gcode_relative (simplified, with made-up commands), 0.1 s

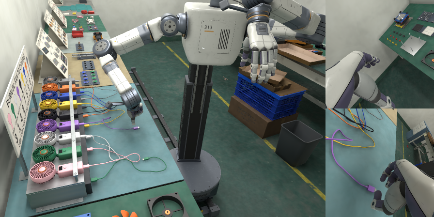R 263 -389 55, -1 14 -99, -100 -8 0, 13, tips 18 27 106, 18 67 107, 7 44 73, -10 41 66, -21 39 59. L 607 -15 498, 0 0 -100, -100 0 0, 96, tips 15 12 123, 21 -106 124, 4 -106 125, -13 -107 122, -28 -104 102. Base. Camera 1285 -321 791, -84 6 -54, 4 100 5

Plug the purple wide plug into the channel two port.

T1 G91 G1 X-1.7 Y0.8 Z-11.2 A0.0 B0.1 C0.3 S13.6
